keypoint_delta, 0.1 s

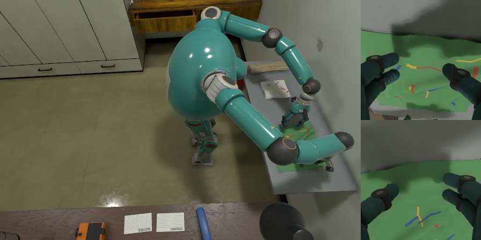R 573 961 341, -4 100 0, -100 -4 -5, 55, tips 0 -36 145, 12 35 147, -12 35 147. L 553 962 551, -7 95 -31, 100 8 4, 54, tips 0 36 146, 12 -35 147, -12 -35 147. Base. Camera 1840, -4 85 53, 100 5 0

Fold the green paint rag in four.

R500504500505500500496500500t500499500i500500500m500500500 L502505500504500500496500499t500501500i500500500m500499500
